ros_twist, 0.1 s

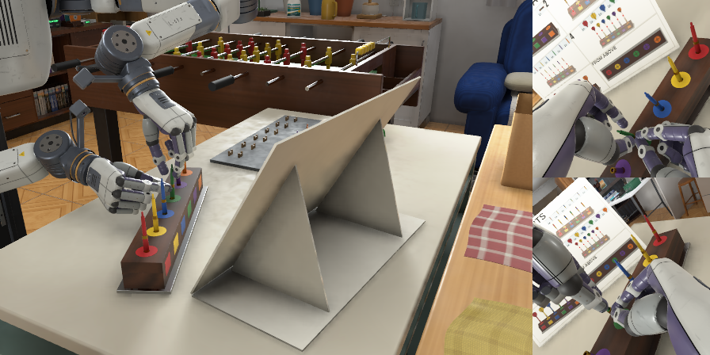R 436 124 74, 62 73 -28, 76 -65 0, 0, tips 14 43 123, 17 49 124, 7 44 67, -10 42 60, -22 40 54. L 443 136 109, 2 0 -100, -99 -16 -2, 4, tips 15 -33 124, 16 -60 125, 6 -43 74, -10 -41 66, -21 -39 59. Base. Camera 1098 -397 448, -58 71 -40, 78 63 0

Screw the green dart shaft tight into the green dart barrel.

right_twist: {linear: {x: 0.000, y: 0.000, z: 0.000}, angular: {x: 0.00, y: 0.00, z: 0.00}}
right_gripper: {position: 0.000}
right_thumb: {thumb_x: 0.000, thumb_y: 0.000, thumb_z: 0.000}
right_index: {index_x: 0.000, index_y: 0.000, index_z: 0.000}
right_middle: {middle_x: 0.000, middle_y: 0.000, middle_z: 0.000}
right_ring: {ring_x: 0.000, ring_y: 0.000, ring_z: 0.000}
right_little: {little_x: 0.000, little_y: 0.000, little_z: 0.000}
left_twist: {linear: {x: -0.011, y: 0.003, z: 0.000}, angular: {x: -0.05, y: 0.00, z: 2.10}}
left_gripper: {position: 0.004}
left_thumb: {thumb_x: 0.000, thumb_y: 0.000, thumb_z: 0.000}
left_index: {index_x: 0.000, index_y: 0.000, index_z: 0.000}
left_middle: {middle_x: 0.000, middle_y: 0.000, middle_z: 0.000}
left_ring: {ring_x: 0.000, ring_y: 0.000, ring_z: 0.000}
left_little: {little_x: 0.000, little_y: 0.000, little_z: 0.000}
cmd_vel: {linear: {x: 0.000, y: 0.000}, angular: {z: 0.00}}
